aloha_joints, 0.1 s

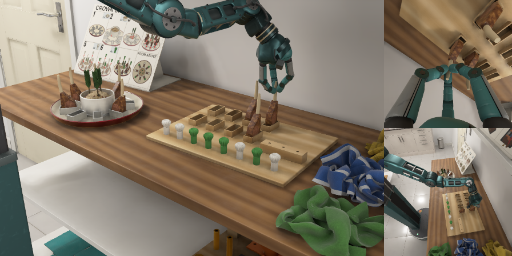R joints 12 51 45 -36 -67 -104, 692 -179 994, 25 1 -97, -22 97 -5, 4, tips 0 -8 152, 9 5 152, -10 6 153. Torso joints 781. Base. Camera -402 -833 1415, 68 61 -40, 66 -75 -1
[0.206, 0.882, 0.778, -0.622, -1.173, -1.808, 0.02, 0.000, -0.008, 0.152, 0.009, 0.005, 0.152, -0.010, 0.006, 0.153, 0.781, 0.000, 0.000, 0.000]

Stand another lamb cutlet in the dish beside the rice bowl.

[0.207, 0.881, 0.762, -0.626, -1.159, -1.798, 0.01, 0.000, 0.007, 0.144, -0.008, -0.004, 0.140, 0.010, -0.006, 0.140, 0.806, 0.000, 0.000, 0.000]
